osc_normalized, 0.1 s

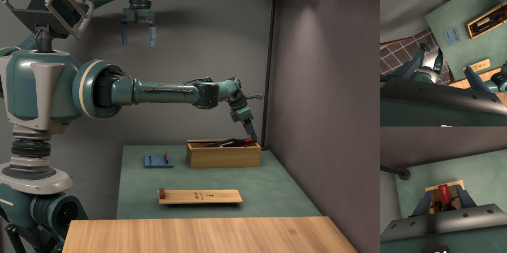R 610 -472 956, 30 -32 -90, -75 -67 0, 60. L 348 -122 1295, 0 0 -100, 0 -100 0, 110. Base. Camera -1060 -1216 1486, 82 50 -27, 53 -85 3

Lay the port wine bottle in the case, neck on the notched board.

[0.001, 0.004, -0.038, 0.000, 0.000, 0.000, 0.31, 0.000, 0.000, 0.000, 0.000, 0.000, 0.000, -1.00, 0.000, 0.000, 0.000]
